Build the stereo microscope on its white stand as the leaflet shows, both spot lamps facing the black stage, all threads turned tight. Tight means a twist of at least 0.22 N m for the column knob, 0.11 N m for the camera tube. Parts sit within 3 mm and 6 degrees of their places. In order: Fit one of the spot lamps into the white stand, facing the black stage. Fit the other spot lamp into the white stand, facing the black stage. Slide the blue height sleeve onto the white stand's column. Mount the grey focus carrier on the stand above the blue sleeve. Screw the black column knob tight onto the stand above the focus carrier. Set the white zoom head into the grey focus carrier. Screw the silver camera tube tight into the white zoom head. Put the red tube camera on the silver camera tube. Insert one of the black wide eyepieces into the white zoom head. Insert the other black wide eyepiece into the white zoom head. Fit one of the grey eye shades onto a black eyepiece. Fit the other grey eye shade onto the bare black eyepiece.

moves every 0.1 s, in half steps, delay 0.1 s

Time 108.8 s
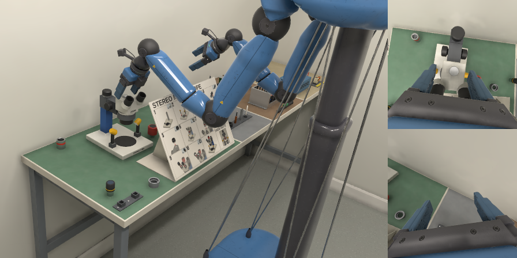C527 R514644705431564533509462592094e614651656 L449652615461585536566499575071e535646572

L407480522540526541489
L417490519535522535500
L442492512525514525500
L472494507513508514500
L494498502504502506500
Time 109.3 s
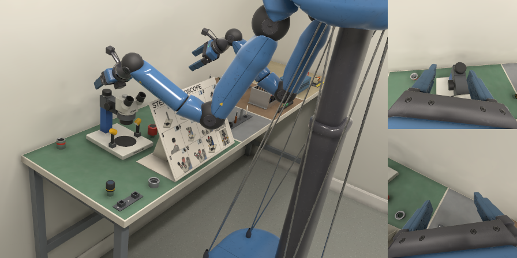C527 R513645705431564533509462592094e614651656 L431649619450560563578500562060e532646568

hold
hold
hold
hold
hold
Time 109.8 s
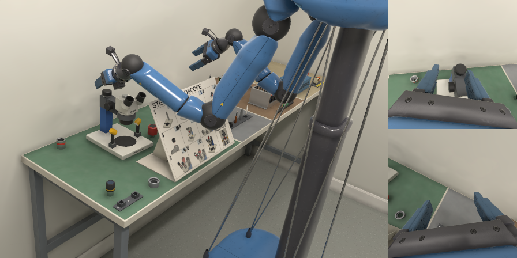C527 R514644705431564533509462592094e614651656 L431649619450559563578500562060e533646568

hold
L500500500
hold
L498500500
hold
L500500500
hold
B501504500
